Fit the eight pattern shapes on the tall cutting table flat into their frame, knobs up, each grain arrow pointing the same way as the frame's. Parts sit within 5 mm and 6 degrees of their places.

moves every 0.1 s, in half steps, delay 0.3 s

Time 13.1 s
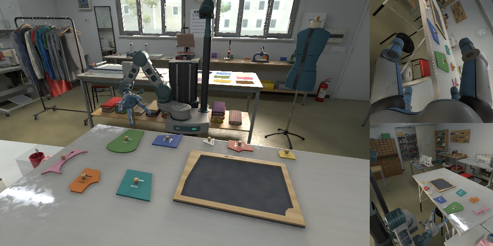C526 R427617524545529416420471447160t500407658i593500658m500593658r407500658e427551597

hold
R500494500
R500480500e500482500
R500464500e500464500
R500454500e500454500
R500454500e503454500
R500460500e498458499
R501476498e494472501
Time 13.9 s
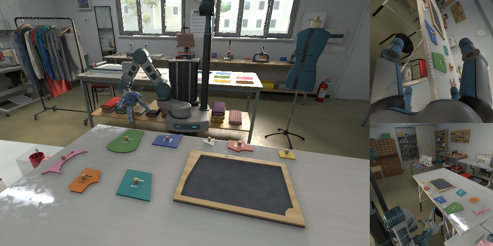C526 R427611524545529416420471447160t500407658i593500658m500593658r407500658e428547598

Re496490502
hold
hold
hold
R500500500502500501500t500501500i499500500m500499500r501500500
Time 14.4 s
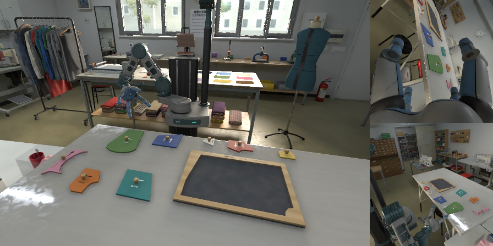C526 R427605524545529416420471447160t500407658i593500658m500593658r407500658e427538598

R495496494505504506500t500512500i488500500m500488500r512500500
R489492484510510513500
R485488479516514519500t500511500i489500500m500489500r511500500
R485488477519514521500t500510499i490500499m500490499r510500499
R485488474521516523500t500511500i489500500m500489500r511500500
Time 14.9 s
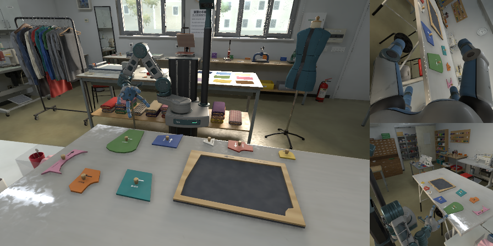C526 R426604523542532415420470448155t500413658i587500658m500587658r413500658e429538597

R483488473521516523500t500511500i489500500m500489500r511500500
R481486471521518525500t500512500i489500500m500489500r511500500
R480486470521518525500t500511500i489500500m500489500r511500500
R480484470523518527500t500511500i489500500m500489500r511500500
R478484469523520527500t500512500i489500500m500489500r511500500
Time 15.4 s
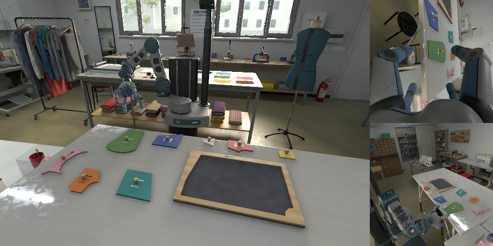C526 R421602517523553419420463453122t500430658i571500658m500571658r429500658e448529594

R479486467523520527500t500512500i489500500m500489500r511500500
R481486469524520528500t500512500i488500500m500489500r512500500
R480486470524518528500t500512500i488500500m500488500r512500500
R480486470523518527500t500512500i488500500m500488500r512500500
R481488469523518527500t500513500i487500500m500487500r513500500
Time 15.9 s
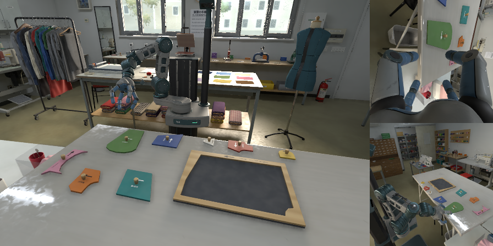C526 R415599509495571430422453458088t500448658i556500658m500556658r444500658e467528593

R483490470521518525500t500513500i487500500m500487500r513500500
R484490471521518523500t500506500i487500500m500487500r513500500
R485490474521516523500t500506500i492500500m500492500r508500500
R485492477519514521500i494500499m500494499r506500499
R488494479517512517500t500504499i495500498m500495498r505500498
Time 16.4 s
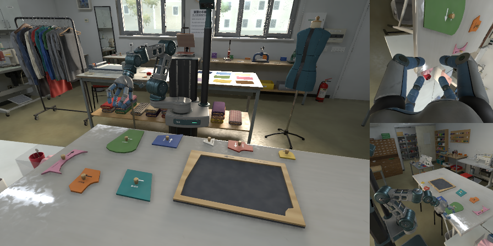C526 R409596502468579447428444460051t500468658i537500658m500538658r462500658e472533594

R492498487512508511500t500509496i487500495m500486495r513500495
Rt500503499i496500499m500496499r504500499
Rt500505498i492500497m500492497r508500497
R500500500t500495502i505500502m500505502r495500502
hold
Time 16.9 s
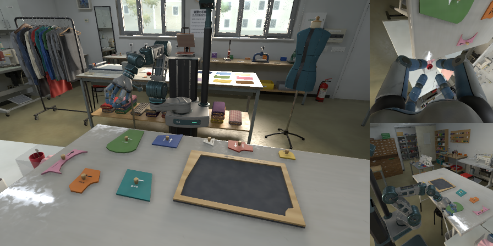C526 R406594497453579461432439459030t500476656i525500655m500525655r475500655e466534587

Rr495500503 B501500503
B504500510
Ri501500501m500501501r499500501 B509500522
B513500534
B517501545
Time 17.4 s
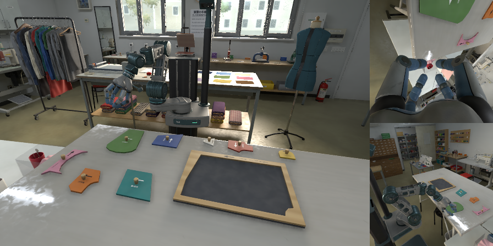C526 R406594496453579461432439459037t500472657i528500657m500528657r472500657e465534586

R501500498 B521501555
B524501562
B527502567
B529502573
R503500500 B530502576
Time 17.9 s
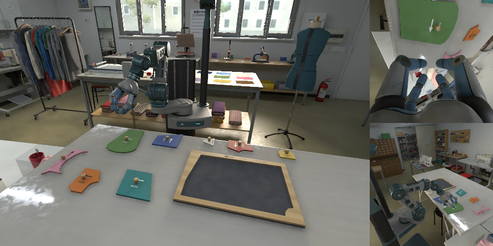C526 R422594474460579454440439449038t500472657i529500657m500528657r472500658e466534574

B531502578
B531502578
R501500498 B530502576
B529502573
B527502567
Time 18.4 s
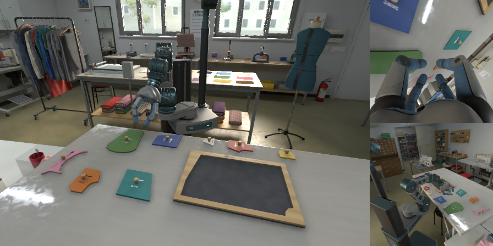C526 R458594441474579444456439434038t500472657i529500657m500528658r472500658e472534550

B524502560
B521501551
B517501541
R499500502 B513501532
R496500502498500499500 B508501522
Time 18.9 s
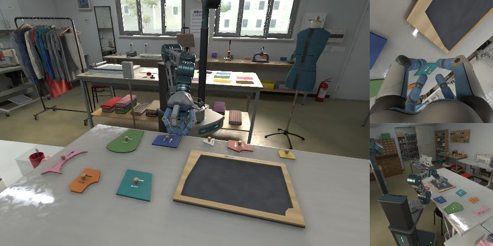C526 R498594421489579440475439425038t500472657i529500657m500528658r472500658e483534529

B504501509
hold
hold
hold
hold
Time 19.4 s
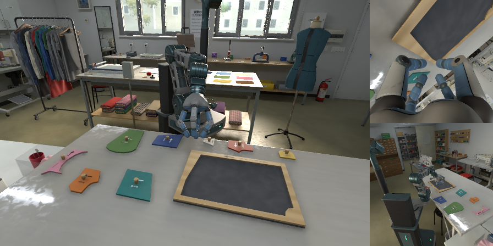C526 R511594417495579439481439423038t500472657i529500657m500528658r472500658e489534522

R522502511508502496500 B500500500
R545504523519502491500
R573508536530504487500
R588512545537506483500
R602514553543506479500
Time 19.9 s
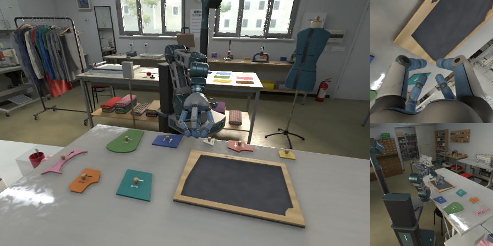C526 R514594419496581442479442421038t500472657i529500657m500528658r472500658e489534522

R609516558545508479500
R609518558544508480500
R607520557542508484500
R596524551539506484500
R582526543537504483500
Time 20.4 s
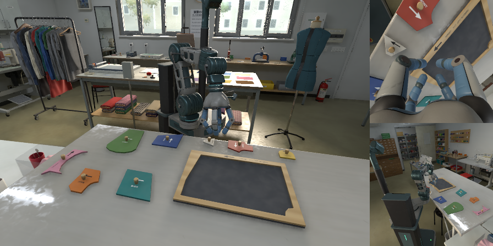C526 R538598432507596472467476409038t500472657i529500657m500528658r472500658e496531513

R562530534532504487500
R545532523524504491500
R528530513513502492500
R514524505
R503514502
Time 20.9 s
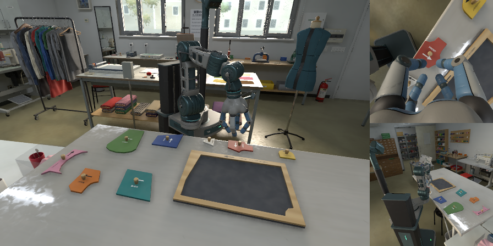C526 R560605444517598502461508408038t500472657i529500657m500528658r472500658e506528500

hold
hold
hold
hold
hold
hold
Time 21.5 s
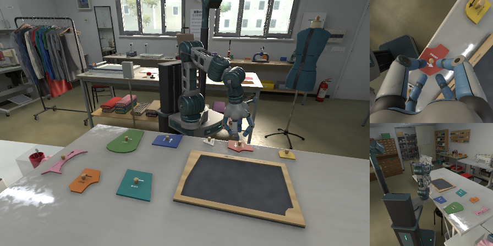C526 R563609446520598505461513409038t500472657i529500657m500528658r472500658e509527497

R515524503t500505500i495500500m500495500r505500500
R526546505e512500477
R524550505i495500500m500495500r505500500
R509542502500500500500t500505500i495500500m500495500r505500500
R502528501t500505500i495500500m500495500r505500500
R500520500t500505500i495500500m500495500r505500500
R500510500t500505500i495500500m500495500r505500500
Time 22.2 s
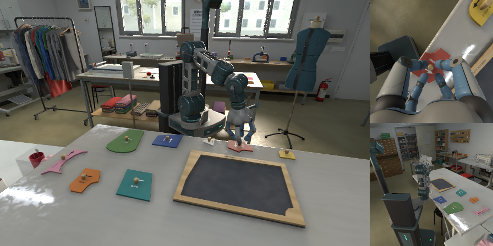C526 R567616446520598506461513409029t500476657i524500657m500524658r476500658e510527494

R500506500t500505500i495500500m500495500r505500500
R500504500t500505500i495500500m500495500r506500500
Rt500505500i495500500m500495500r506500500
Rt500501499i498500499m500498499r502500499
Rt500506496i490500494m500490494r510500494
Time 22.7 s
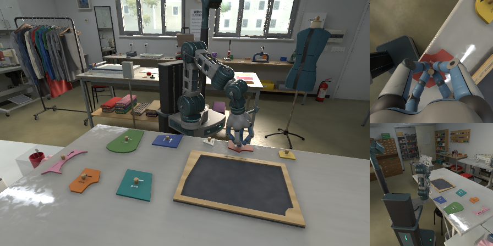C526 R567621446520598506461513409015t500483657i517500658m500517658r483500658e512527492

Rt500512493i482500489m500481489r518500489
Rt500515491i477500486m500477486r523500486
Rt500514492i478500487
hold
hold
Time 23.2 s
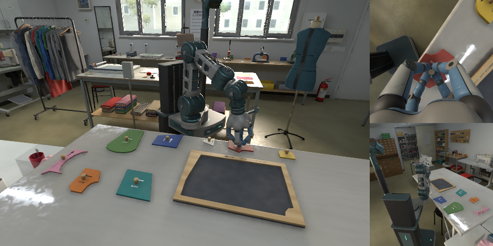C526 R567621446520598505461513409011t500485657i515500657m500515657r485500657e512527492

R497480498
R493460492500504500500
R494446468500516500500
R497446443500532500500
R504456421502544501500
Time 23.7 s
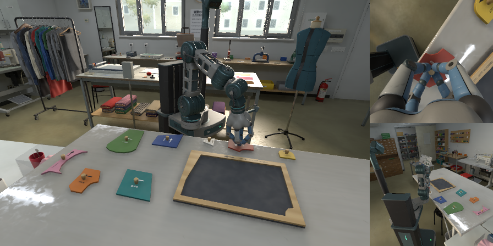C526 R566619446520598505461513409010t500486656i514500657m500515657r486500657e511527493

R509470410502552501500
R513482405500556500500
R514488403498556499500
R514490403497556500500
R516494405497556500500
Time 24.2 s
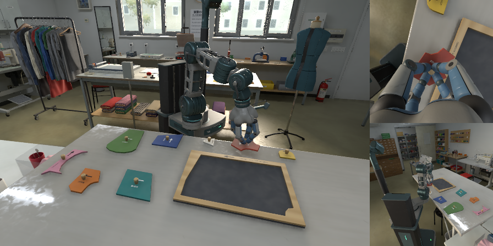C526 R567608428520598499432514428009t500486656i514500657m500515657r486500657e515528488

R517496406497556500500
R516498405497556500500
R516500405499558502500
R519502404499558502500
R519504404497556500500
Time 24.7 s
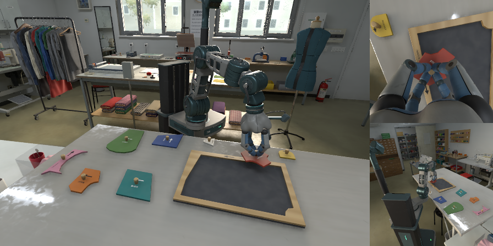C526 R570606403517598489406513469009t500486656i514500657m500515657r486500657e525530474

R516506407497552500500
R515510416497548500500
R516514425497542500500
R514522441497532500500
R510530456497524500500
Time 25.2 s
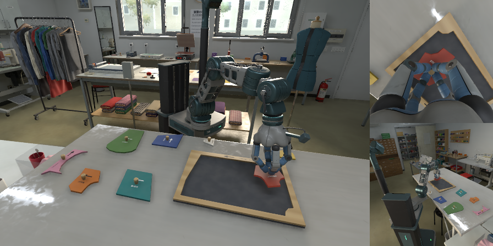C526 R574607379510598483402513518009t500486656i514500657m500515657r486500657e538539458

R506530472497514500500
R503522485
R502512494
hold
hold
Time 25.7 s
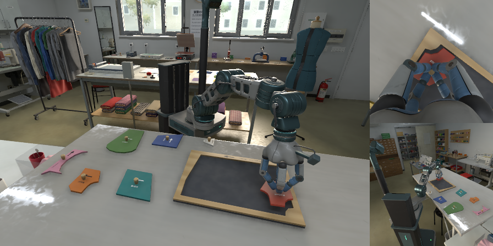C526 R576613367505598481409513539009t500486656i514500657m500515657r486500657e547550447

hold
hold
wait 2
R500510497511500506500t500512494
R499520494521498508500
R505526496518498506500e542580457
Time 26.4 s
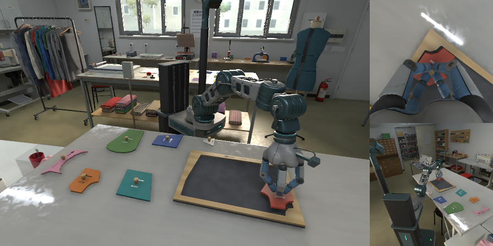C526 R577614366505598480409513539009t500486656i514500657m500515657r486500657e547551446

R503522502e517550477
R502512501e518520493
R502506494e527506500
R512504494e520504503
R510504497500500500500e507504500
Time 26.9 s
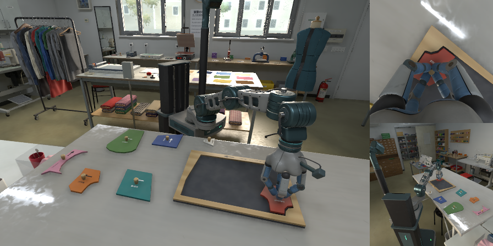C526 R577618366502600491408505539009t500486656i514500657m500515657r486500657e553564439

Re497500500
hold
R500504500
hold
hold
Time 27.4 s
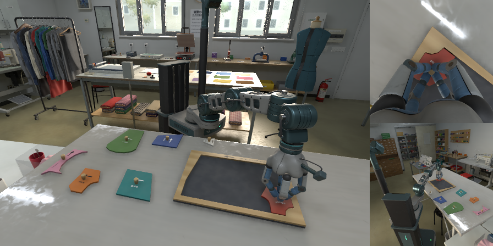C526 R578619365502600491408505539009t500486657i514500657m500515657r486500657e557566438

R500502500t500509496i484500491m500483491r517500491
Rt500503498i494500497m500494497r506500497
R500500500t500499500i501500500m500501500r499500500
Rt500497500i503500500m500503500r497500500
Rt500495500i505500500m500505500r495500500
Rt500487500i513500500m500513500r486500500
Rr488500500
Ri508500500m500508500
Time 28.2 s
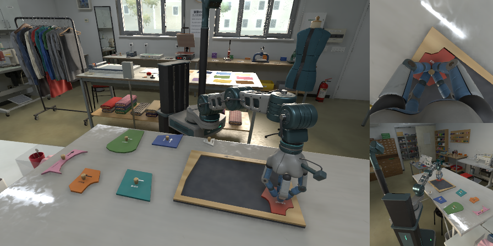C526 R578619365502600491408505539013t500484657i516500657m500517657r484500657e556565439

Rr497500500
B499500495
B495500481
R497500498 B490500462
B488501451
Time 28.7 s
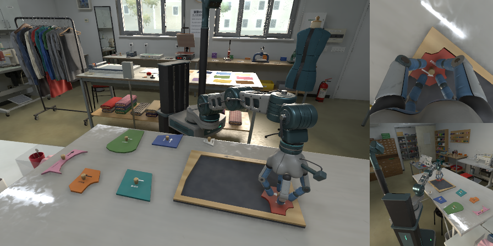C526 R578619365502600491408505539038t500471657i528500657m500528657r471500657e556565439

R494498498 B488501452
B491500466
R506500502 B496500486
R509502502
hold
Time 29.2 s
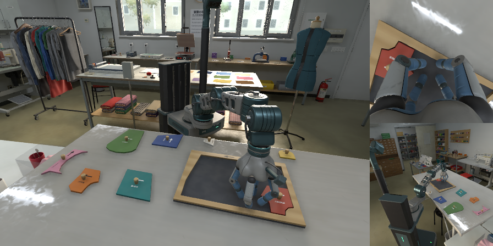C526 R549619361501600491414505551038t500471657i528500657m500528657r471500657e538565437

hold
hold
hold
hold
R504482508493498500500
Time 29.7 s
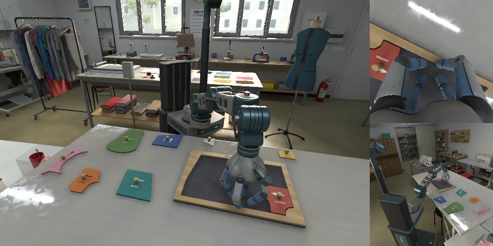C526 R545619361500600491415505553038t500471657i528500657m500528657r471500657e536565438

R513468517484494498500
R523464532476490495500e498390580
R531476538474488495500
R541484545469486495500
R546486559465480494500
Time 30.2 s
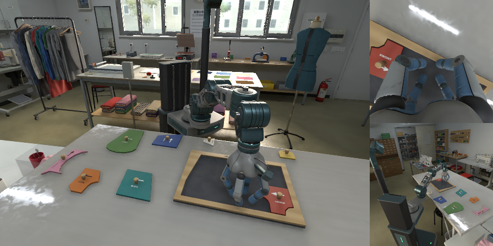C526 R546616362501599486415508551038t500471657i528500657m500528657r471500657e534556443

R555488573460476493500
R571490585459472495500
R581492592461470496500
R581492595471468499500
R581492595482468501500
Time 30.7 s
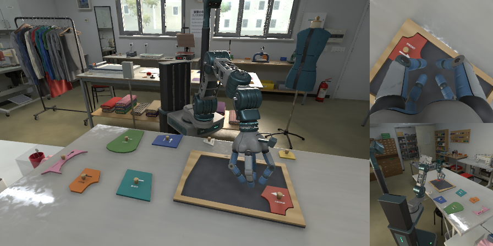C526 R558611375510590458409526532038t500471657i528500657m500528657r471500657e535533470

R582494591492468504500
R585494590501468508500
R586494589509468514500
R586494589516468519500
R586494586519470524500
